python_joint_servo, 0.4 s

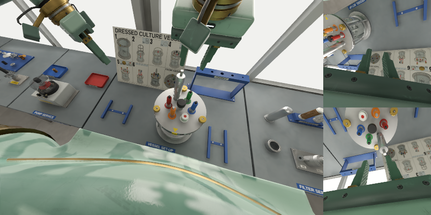R joints 144 13 -107 112 146 -84 112, 358 -1 1204, 22 2 -98, -2 100 2, 40. L joints 110 77 -89 119 -93 102 163, 374 281 1144, 0 -42 -91, 50 79 -36, 26. Torso joints 366. Base. Head 15 62. Camera 119 18 1384, 46 12 -88, 25 -97 0
right.servo_j([2.521, 0.227, -1.859, 1.959, 2.540, -1.458, 1.957])
right.gripper.move(0.040)
left.servo_j([1.919, 1.347, -1.550, 2.086, -1.631, 1.778, 2.837])
left.gripper.move(0.026)
torso.move(0.366)
base.move(0.000, 0.000, 0.000)
head.move(0.255, 1.075)

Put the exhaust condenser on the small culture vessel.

right.servo_j([2.491, 0.565, -1.871, 2.212, 2.513, -1.463, 1.826])
left.servo_j([1.919, 1.347, -1.549, 2.086, -1.632, 1.778, 2.838])
head.move(0.254, 1.074)
